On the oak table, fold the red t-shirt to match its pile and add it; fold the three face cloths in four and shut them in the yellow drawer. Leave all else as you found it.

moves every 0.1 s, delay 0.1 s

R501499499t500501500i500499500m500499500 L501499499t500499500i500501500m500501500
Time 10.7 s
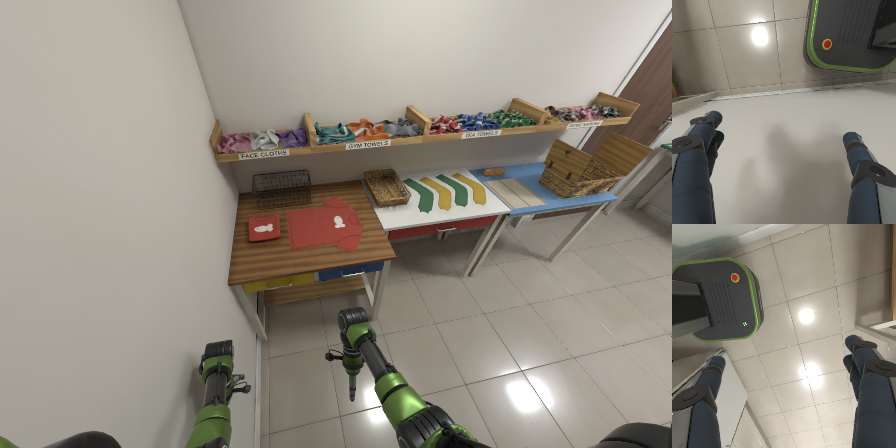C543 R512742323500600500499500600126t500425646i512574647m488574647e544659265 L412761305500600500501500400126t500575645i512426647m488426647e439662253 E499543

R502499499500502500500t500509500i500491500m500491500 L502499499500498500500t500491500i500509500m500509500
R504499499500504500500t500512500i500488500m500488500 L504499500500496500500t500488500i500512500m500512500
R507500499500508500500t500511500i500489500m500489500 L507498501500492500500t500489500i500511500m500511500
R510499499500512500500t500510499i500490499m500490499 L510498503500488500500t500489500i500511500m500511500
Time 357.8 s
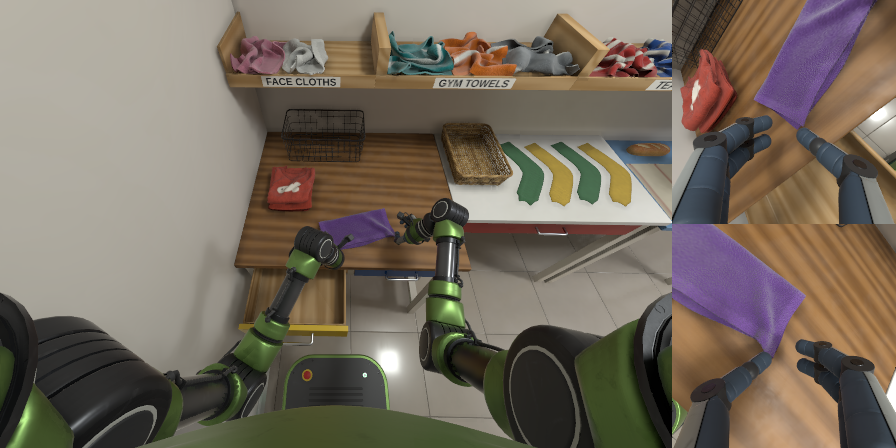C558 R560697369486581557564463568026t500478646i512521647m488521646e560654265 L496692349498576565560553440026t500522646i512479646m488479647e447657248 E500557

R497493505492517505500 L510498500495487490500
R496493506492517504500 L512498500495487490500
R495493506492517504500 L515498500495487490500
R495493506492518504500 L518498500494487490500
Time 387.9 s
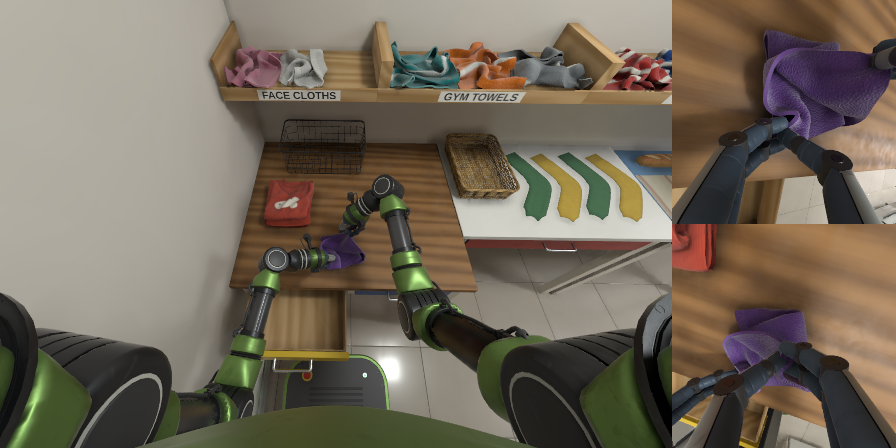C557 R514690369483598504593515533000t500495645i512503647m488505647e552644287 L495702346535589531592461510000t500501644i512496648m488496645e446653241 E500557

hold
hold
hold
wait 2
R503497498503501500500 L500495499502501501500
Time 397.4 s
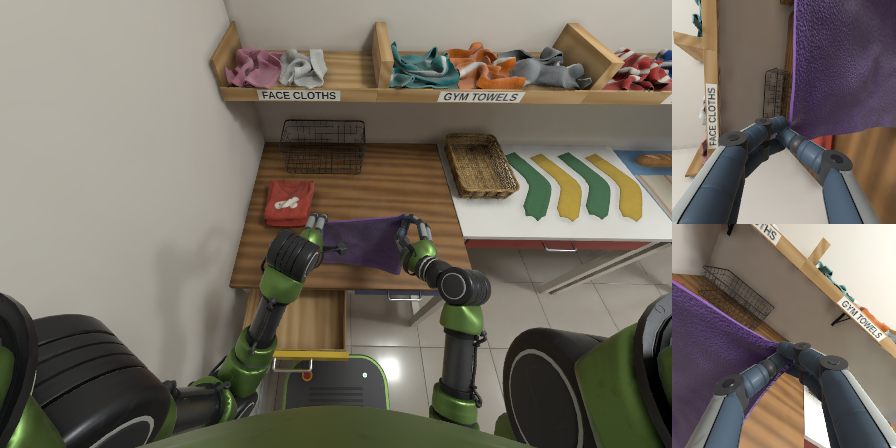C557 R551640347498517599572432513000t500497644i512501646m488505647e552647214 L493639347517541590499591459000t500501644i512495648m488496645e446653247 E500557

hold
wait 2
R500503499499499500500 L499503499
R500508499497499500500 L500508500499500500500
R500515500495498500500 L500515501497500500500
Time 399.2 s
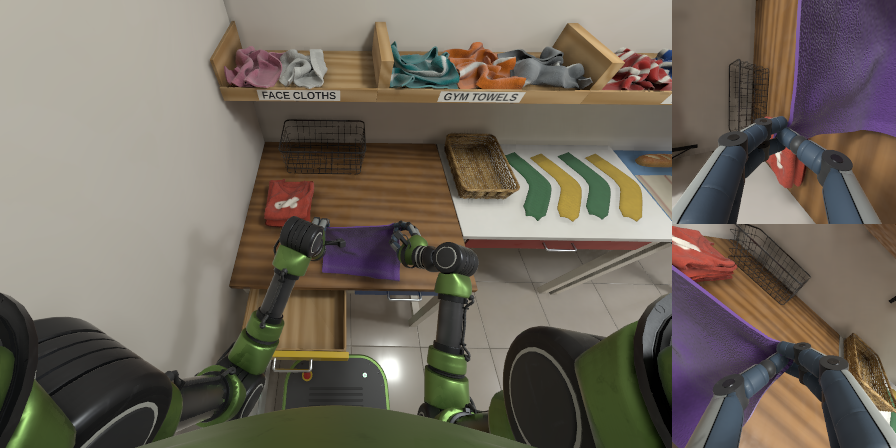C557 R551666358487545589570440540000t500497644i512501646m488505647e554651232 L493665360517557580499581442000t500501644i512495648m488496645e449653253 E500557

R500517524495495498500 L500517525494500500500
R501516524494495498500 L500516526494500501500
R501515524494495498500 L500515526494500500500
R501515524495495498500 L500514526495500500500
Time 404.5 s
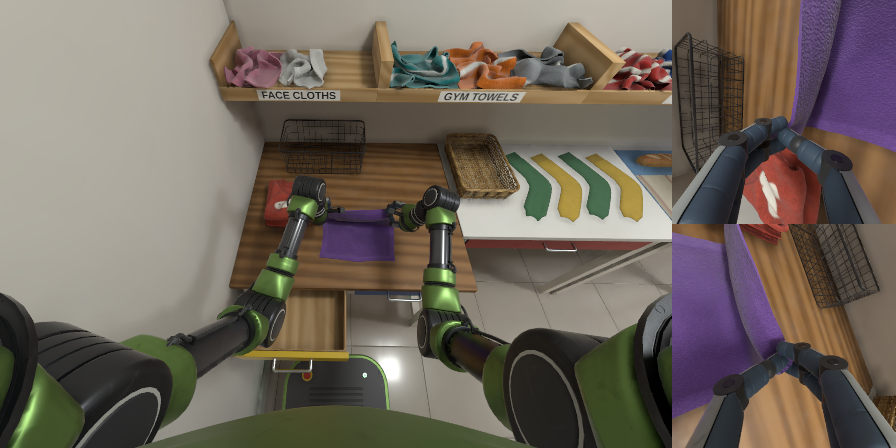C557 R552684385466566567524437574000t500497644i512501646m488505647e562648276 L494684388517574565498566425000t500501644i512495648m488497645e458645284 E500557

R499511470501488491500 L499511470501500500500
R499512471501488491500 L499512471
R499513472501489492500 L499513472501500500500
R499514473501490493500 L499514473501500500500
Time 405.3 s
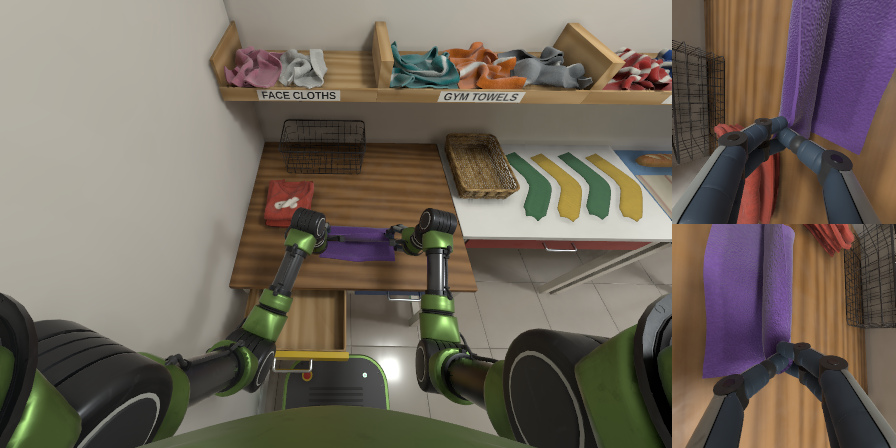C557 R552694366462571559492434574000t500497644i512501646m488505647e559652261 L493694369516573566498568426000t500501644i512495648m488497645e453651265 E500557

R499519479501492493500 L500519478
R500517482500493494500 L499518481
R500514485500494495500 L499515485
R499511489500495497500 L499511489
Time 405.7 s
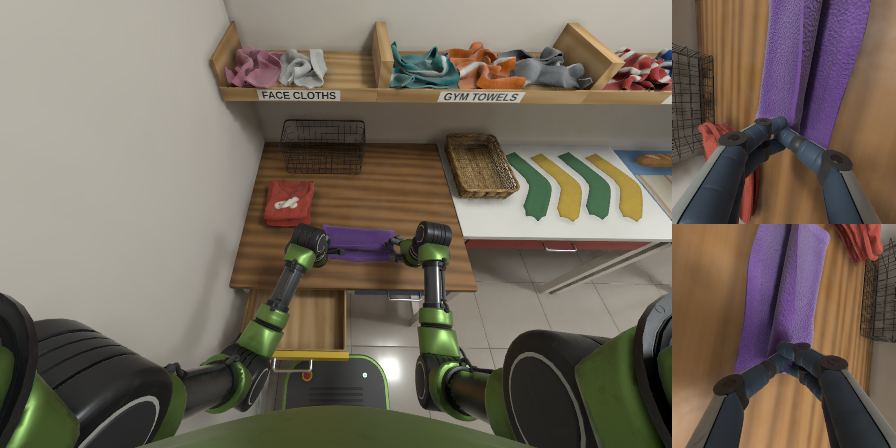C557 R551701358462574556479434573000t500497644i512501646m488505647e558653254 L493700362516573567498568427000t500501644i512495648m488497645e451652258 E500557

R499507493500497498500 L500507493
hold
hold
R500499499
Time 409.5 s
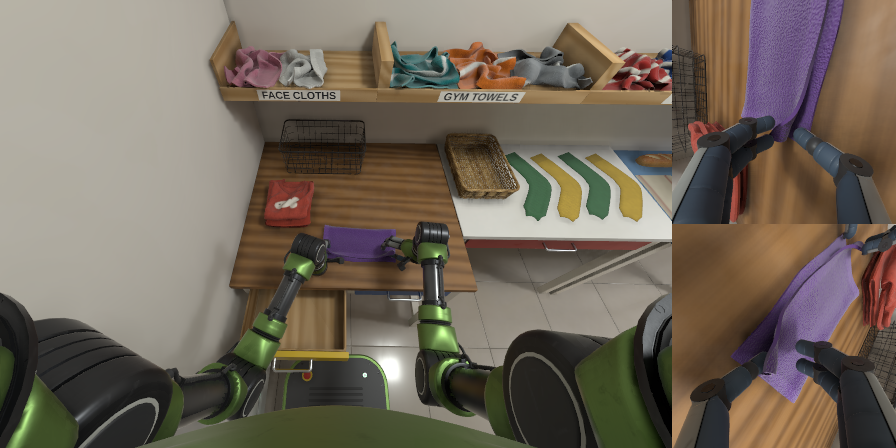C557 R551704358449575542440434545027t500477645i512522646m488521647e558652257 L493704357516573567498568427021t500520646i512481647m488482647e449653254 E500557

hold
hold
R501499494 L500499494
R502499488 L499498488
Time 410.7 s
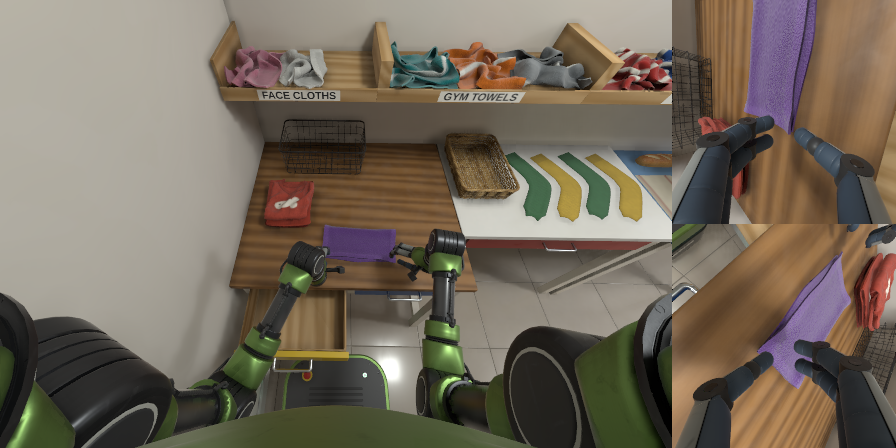C557 R556695347449575543441433545022t500480645i512519647m488519647e557653247 L493696346516573567499568427022t500520646i512481647m488481647e445653245 E500557

R508483498500517506500 L502483496497490493500
R508485499500518507500 L503484497497490492500
R507487499501519507500 L505485497497489492500
R507488500501519507500 L506486497497489492500
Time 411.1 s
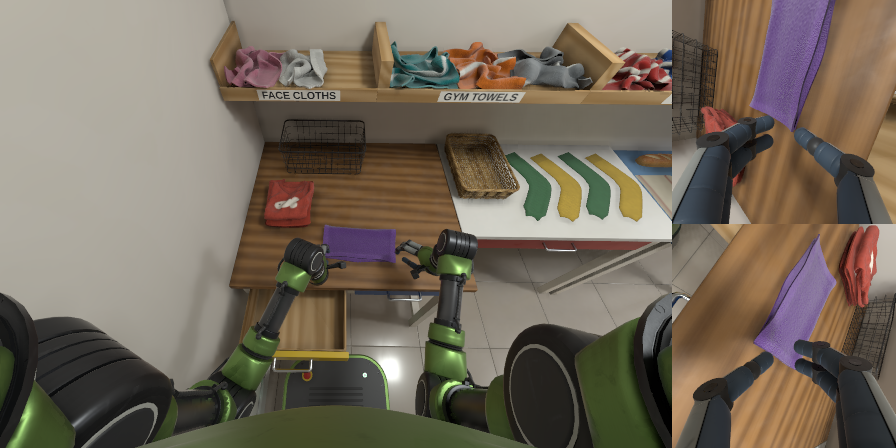C557 R559689346453571552456430555022t500480645i512519647m488519647e557653245 L494690345515574566513565425022t500520646i512481647m488481647e445653245 E500557

R506489501500519507500 L508487498498490493500
R506489502500518507500 L508488498498490492500
R505491503500518507500 L509490498497490492500
R504492504501518507500 L510492498497490492500
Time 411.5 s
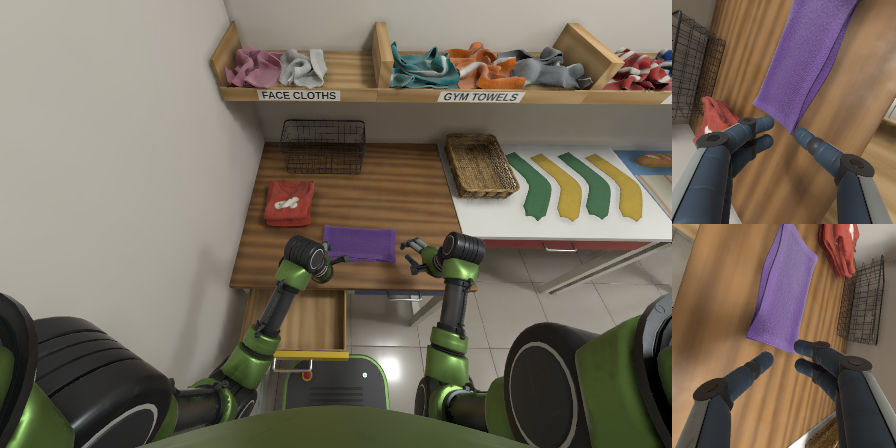C557 R562685347460567563476426563022t500480645i512519647m488519647e556653243 L496685344513574565528561426022t500520646i512481647m488481647e446653246 E500557

R504494506501518507500 L511493498497490493500
R503496506500516506500 L510495498497491494500
R502497506500513505500 L508497499498493495500
R501498505500509504500 L506498499499495496500
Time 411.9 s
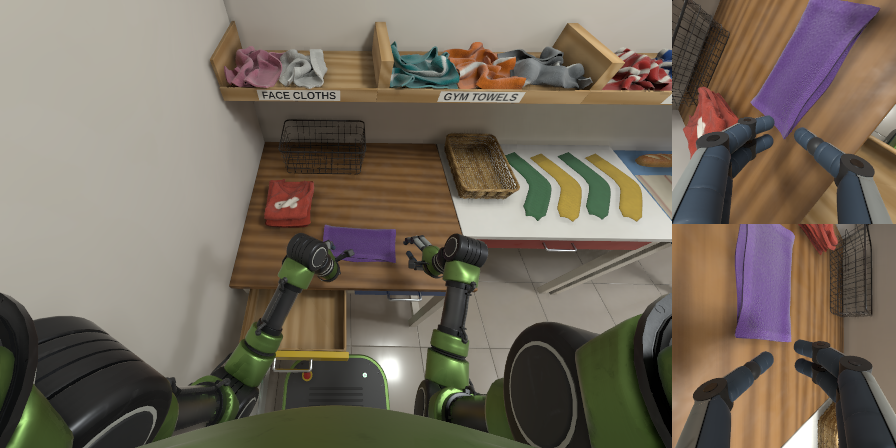C557 R564683350469564570495425566022t500480645i512519647m488519647e555653241 L500683344512576564542555427022t500520646i512481647m488481647e446653247 E500557

hold
R500499501500502501500
L500499499500499499500
hold
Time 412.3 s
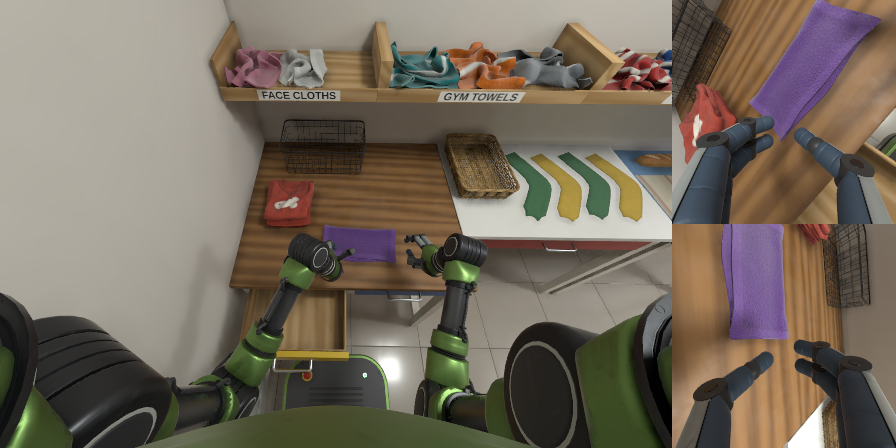C557 R564683351472563572501425566022t500480645i512519647m488519647e555653241 L501683344512576564546553429022t500520646i512481647m488481647e446653247 E500557

hold
R500499501499502501500t500496500i500504500m500504500 L501500500500499500500t500504500i500496500m500496500
R500499503498505503500t500491500i500509500m500509500 L503500500499498499500t500509500i500491500m500491500
R499498506496508505500 L505499500498496498500m500491500
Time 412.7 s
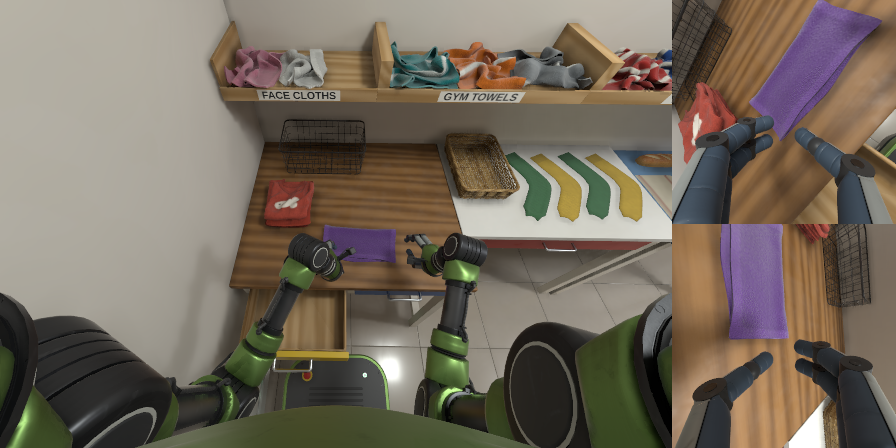C557 R564683351472564572503426567025t500478646i512520647m488520647e555653242 L501683344511576564547553429025t500522646i512480647m488480647e446653247 E500557

R499498508495511506500 L506499500497494497500
R499497510494513508500 L508499500497492496500
R499497512493515509500 L510500500497491496500
R499498512492515509500 L511500500496491496500
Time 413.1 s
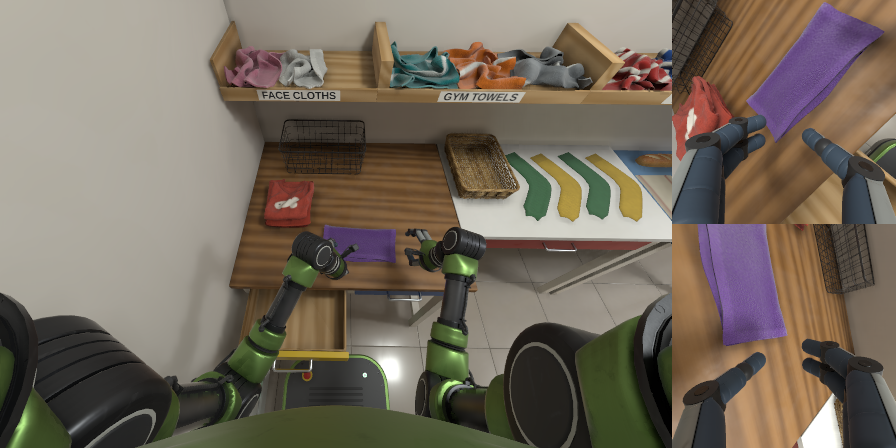C557 R564683355477566572518431570040t500471646i512528647m488527647e557653245 L504683344509578562554548431039t500529646i512472647m488472647e447653249 E500557

R499498512492515509500 L511499500496491496500
R499498512492515509500 L511499501496491496500
R499498512492516510500 L512499501496491496500
R499498512492516510500 L512499501497491495500
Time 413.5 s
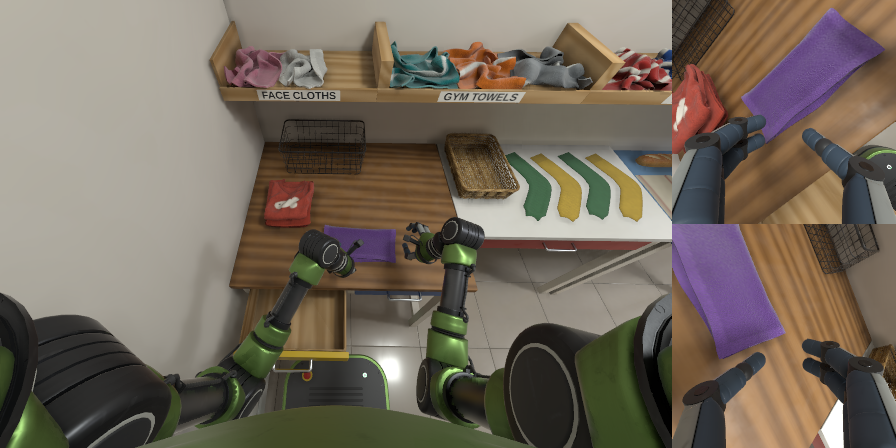C557 R564682359482571569539441571040t500471646i512528647m488528647e558653251 L508683344506581559564542436040t500529646i512472647m488472647e449653252 E500557

R499498511493516510500 L513499501497491495500
R498498511493515509500 L513499501497491495500
R498498510492515509500 L513499502496491496500
R498498510492516509500 L513499502496491496500
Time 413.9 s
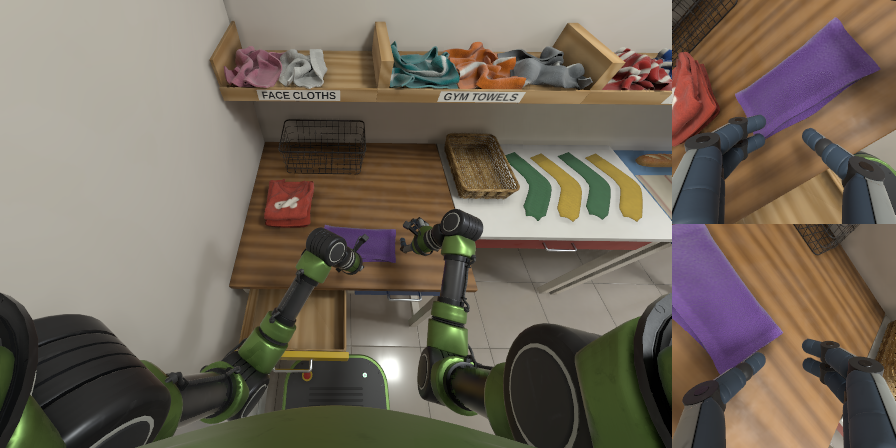C557 R564682363487575565559453566040t500471646i512528647m488528647e560652257 L512683345504583556573536442040t500529646i512472647m488472647e451653254 E500557

R499498510492516510500 L514499502496491496500
R499499510493516510500 L515499501496491495500
R499499510493515510500 L515499501497491495500
R498499509492515509500 L515499502497491495500
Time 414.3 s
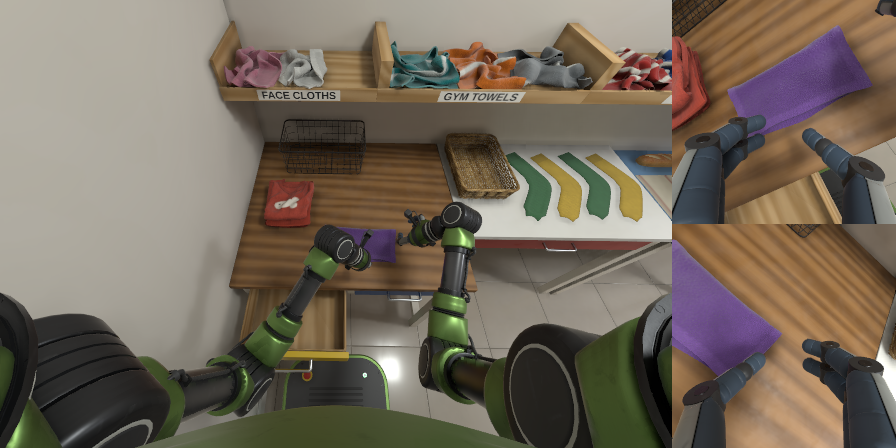C557 R563682367490580559576467557040t500471646i512528647m488528647e561652262 L518683346502585552581529449040t500529646i512472647m488472647e453652257 E500557

R498498509492515509500 L515500502496491496500
R498498509491515508500 L515499502496491496500
R498499509490515507500 L516499503496492497500
R498499509488514505500 L517500503496492498500
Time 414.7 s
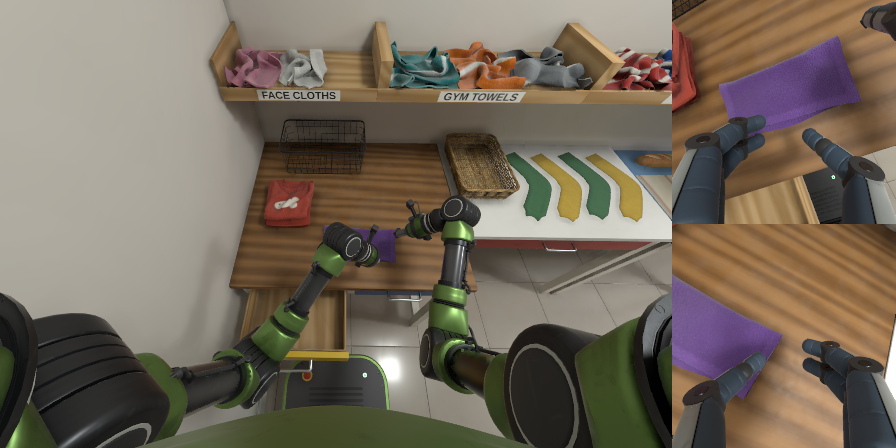C557 R563682370491585552588482544040t500471646i512528647m488528647e562651267 L523683347501588548587523457040t500529646i512472647m488472647e456652260 E500557

R497500509486512504500 L520500503495491500500
R496501510485511503500 L522502503495491500500
R495503510484511503500 L524502503495491500500
R495504510484511503500 L526504503495492500500
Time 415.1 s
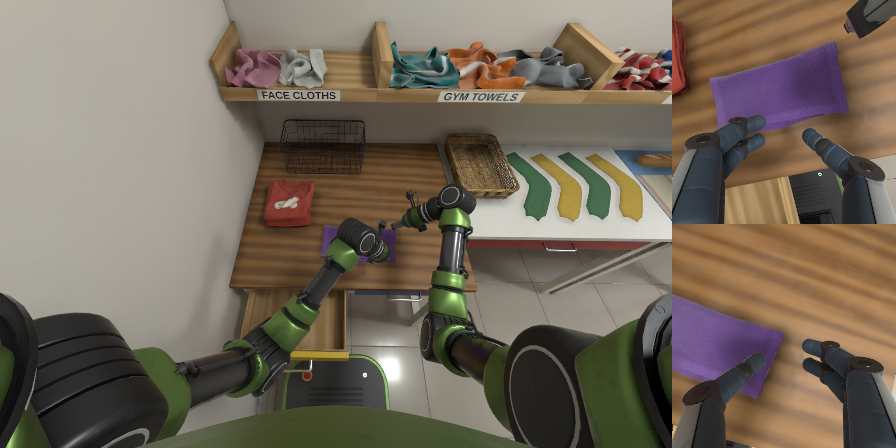C557 R562683374494592538594493533040t500471646i512528647m488528647e563649275 L530684348496590543592520465040t500529646i512472647m488472647e461650265 E500557

R495505510484512503500 L526504503495492501500
R495506509484512502500 L527506504495492501500
R494507509484511502500 L526507504495491500500
R494508508484511502500 L525508504495491500500
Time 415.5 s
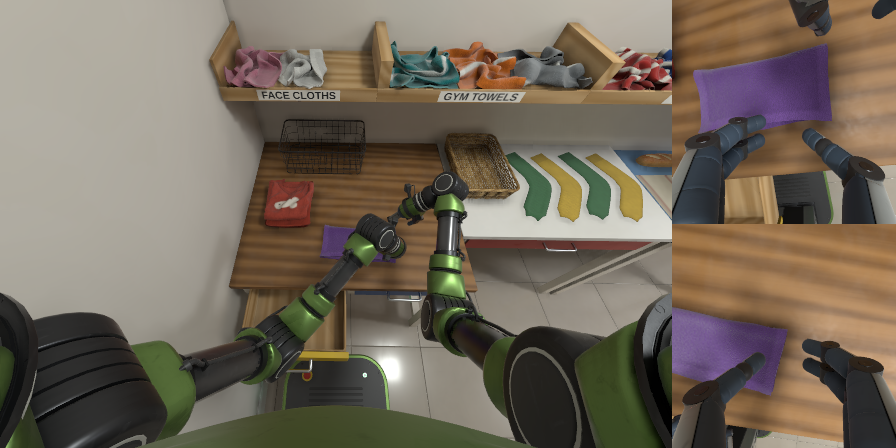C558 R555690373495598520598501520040t500471646i512528647m488528647e560649280 L535690345490593536595519475040t500529646i512472647m488472647e464652266 E500557

R493509508484511503500 L523509504495491500500
R494511507484511503500 L521510504495491500500
R494512507484511503500 L519511504495492500500
R494513505484511502500 L515512505495492500500
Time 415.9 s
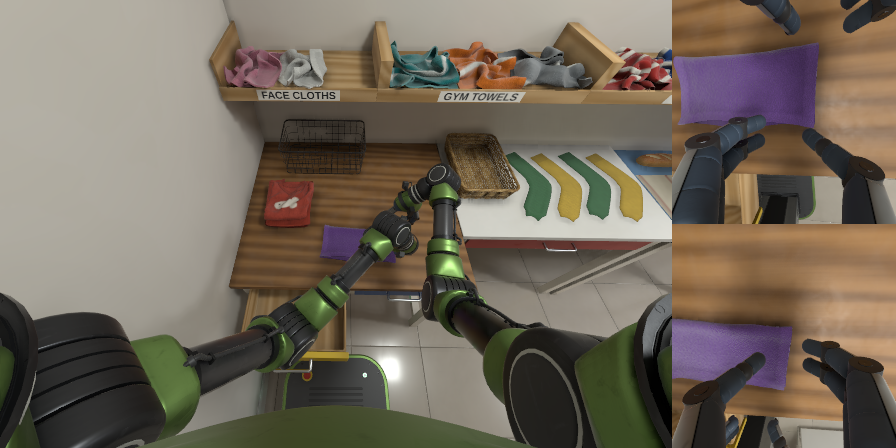C558 R553694375493600500600507506040t500471646i512528647m488528647e561644289 L543694346486595529597519485040t500529646i512472647m488472647e472648271 E500557

R494515504485511502500 L511513505495492500500
R494518502487510502500 L507517505495493500500
R494522500490507502500 L503521504496494500500
R495528498495504501500 L501527504
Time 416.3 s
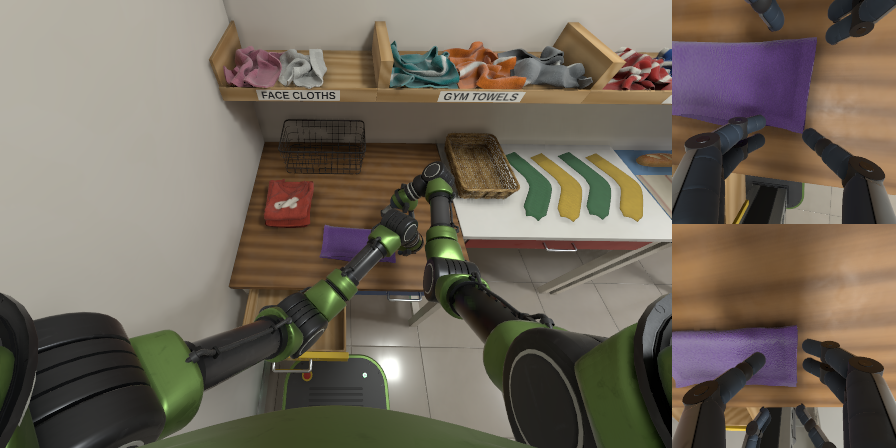C558 R551700376489598483599510492040t500471646i512528647m488528647e562639298 L547700348484596521598518492040t500529646i512472647m488472647e477644276 E500557

R496532497 L499533503
R497531496 L499531502
R497524497 L499525501
R498514498 L499515500
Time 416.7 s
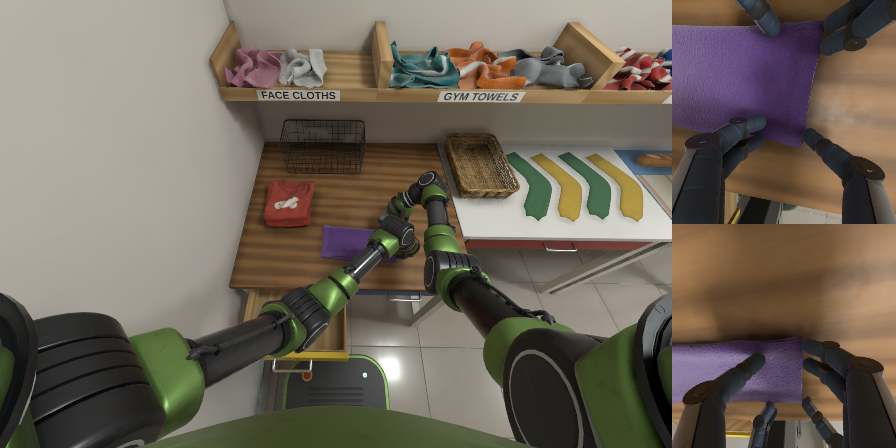C558 R550711376488597480599510489040t500471646i512528647m488528647e562636301 L547710349483597519598518495040t500529646i512472647m488472647e479642278 E500557

R499506498500500500500
L498503499
hold
Lt500502501
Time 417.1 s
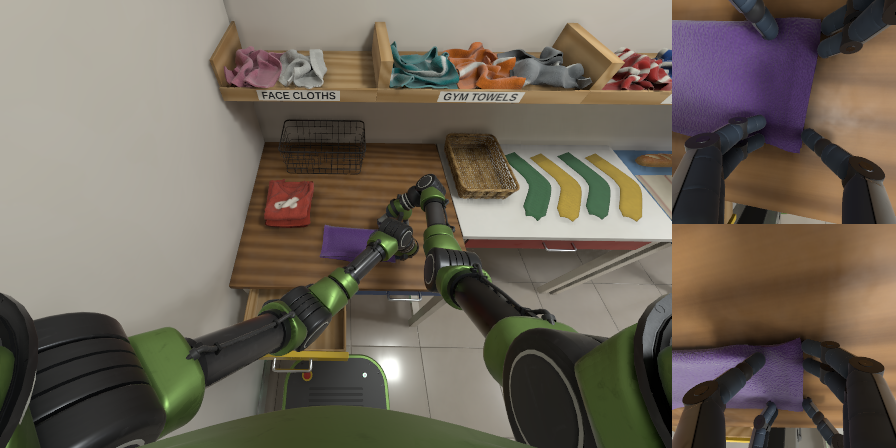C558 R550713376488597481599510489040t500471646i512527646m488528647e562635303 L548713350484597520598517494038t500528645i512472647m488472647e479642279 E500557

R498502499t500504500i500497501m500496500 Lt500497501i500504500m500505500
R497502499500500501500t500505500m500495500 L497503499t500496501i500505500
R496502499500500502500t500505500 L495503500500500502500i500505500m500505500
R495502499500500503500t500505500i500496501m500495500 L494503500500500504500t500495500i500505500m500506500
R495502498500501504500t500505500m500495500 L493503499500499505500t500495500i500505500m500506500
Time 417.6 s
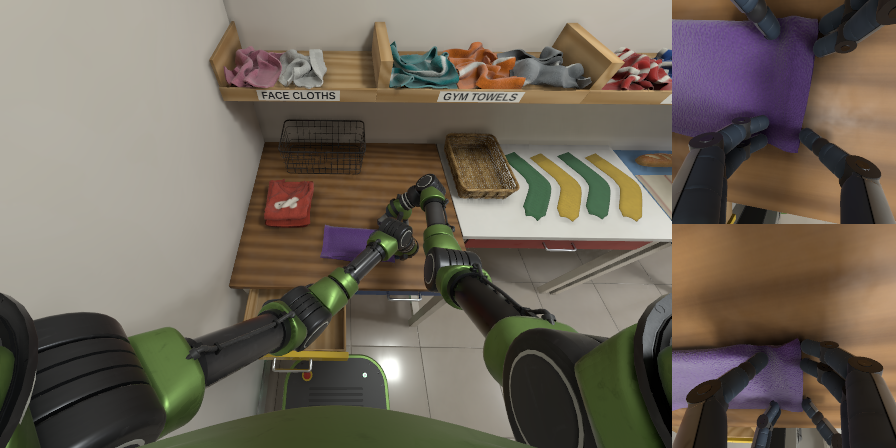C558 R550713377488597481599510489034t500475646i512527646m488524647e562635303 L547713350484597520598517494032t500525646i512476647m488475647e479642280 E500557

R495502498500501505500t500505500m500495500 L494503499500499505500t500495500i500505500m500506500
R495502498499501505500t500505500i500496500m500495500 L494503499500499506500t500495500i500505500m500506500
R494502498499500506500t500505500m500495500 L494502499500499506500t500496500i500505500m500506500
R495502498500501506500t500505500i500496501m500495500 L494502499500499507500t500496501i500505500m500506500
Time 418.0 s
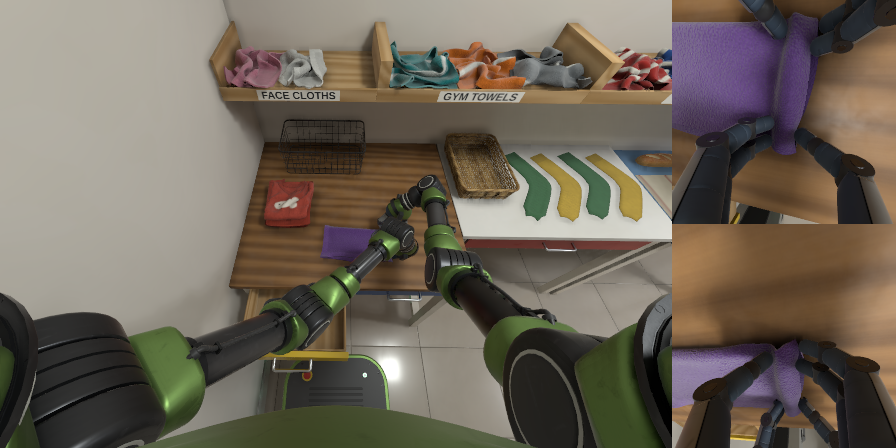C558 R549712377484597481598514488024t500480646i512524646m488519647e562635303 L546713351479596520597522496021t500519645i512481647m488481647e480641280 E500557

R495502498500501507500t500505500i500497501m500495500 L494502499500499507500t500496501i500505500m500506500
R495502497500501507500t500505500i500497501m500495500 L494502499500499507500t500496501i500505500m500506500
R495502498500501507500t500505500i500497501m500494500 L494503499500499507500t500495500i500506500m500507499
R496502498500501507500t500506500m500494500 L494503499500498507500t500495500i500506499m500507499
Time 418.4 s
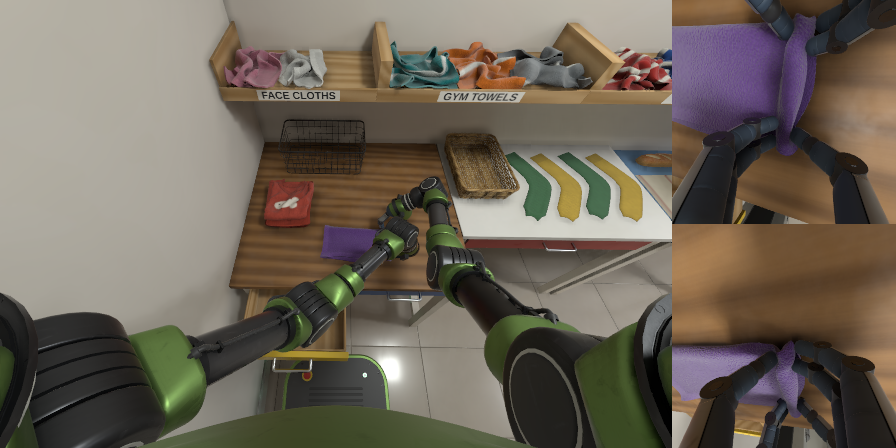C558 R547712377477595482597521486014t500485646i512519645m488514647e563634304 L545713351472594520596529497011t500514646i512486647m488486647e482639281 E500557

R496502498t500506499i500498501m500493499 L495503498500499506500t500499500i500507499m500507499
Rt500505499i500498501m500492499 Li500508499m500507499
Rt500502499i500498501m500496498 Lm500508499
Ri500498501 Li500509499m500504499
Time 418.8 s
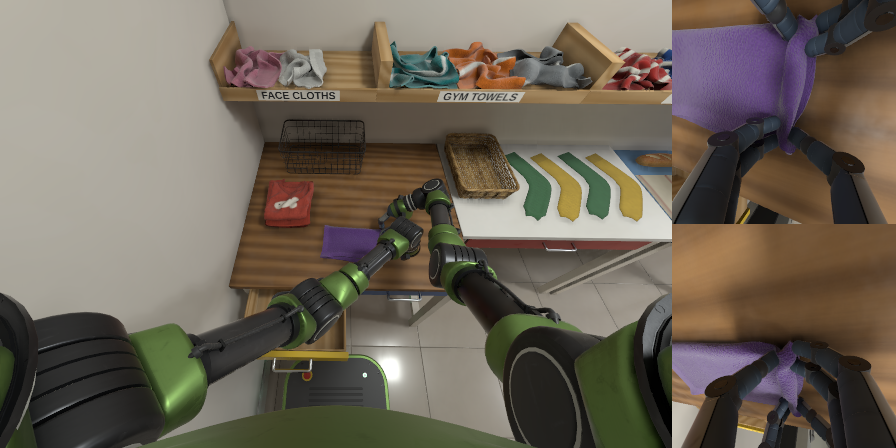C558 R546712377471594482595527486010t500487647i512517645m488512648e564633305 L544713351465592519593536498007t500513646i512488648m488489648e485637282 E500557

Ri500497501m500497498 Li500509498
Li500510498
Ri500497501 Lt500493497i500509495m500509496
Ri500497501 Lt500482492i500518491m500519492
